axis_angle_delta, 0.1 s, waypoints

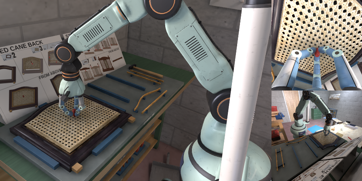R 471 169 84, -4 -2 -100, 100 -4 -4, 8, tips 0 -11 146, 12 7 146, -10 6 147. Base. Camera -36 680 586, 38 -79 -48, -87 -48 10

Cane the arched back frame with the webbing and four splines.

position: -0.1 0.0 -1.0; rotation: -0.24 -0.65 0.72 0.6; gripper: 0.0; thumb: 0.0 1.1 -0.6; index: -1.2 -0.8 -0.8; middle: 1.3 -0.9 -0.8
base: 0.0 0.0 0.0
